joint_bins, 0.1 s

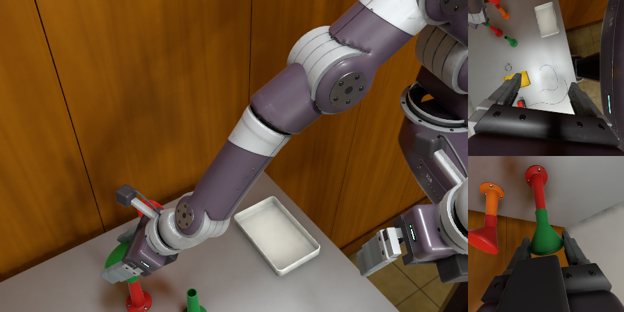R joints 0 38 79 28 81 -24 127, 595 -283 148, 57 -41 -71, 59 81 0, 63. L joints -23 -2 16 135 40 28 62, 284 17 374, 2 -35 -94, -96 25 -11, 94. Torso joints 927. Camera 604 242 872, -28 -66 -70, -92 39 0

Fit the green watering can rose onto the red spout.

128 130 128 126 127 128 129 146 128 128 128 128 128 128 128 255 128
